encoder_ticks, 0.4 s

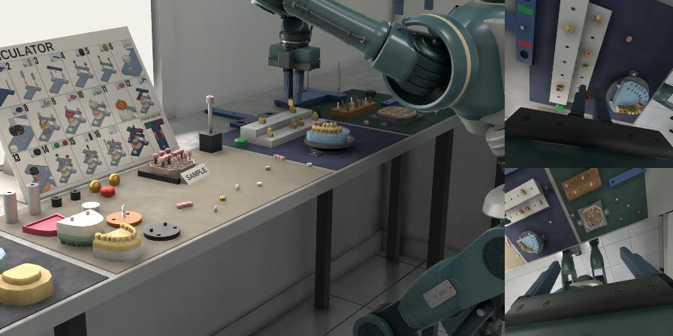R joints 143 39 -103 109 -44 97 -111, 325 -136 291, 0 0 -100, 0 -100 0, 110. L joints 122 33 -120 103 -66 74 -20, 450 143 97, 0 0 -100, -98 -19 -1, 13. Torso joints 271. Base. Camera -822 1534 553, 67 -67 -31, -70 -71 0
3676,2486,881,3290,1542,3157,787,110,3435,2422,681,3215,1295,2893,1821,13,271,0,0,2048

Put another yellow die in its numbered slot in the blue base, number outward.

3676,2486,881,3290,1542,3157,787,110,3523,2467,681,3460,1306,2856,2056,8,272,0,0,2048
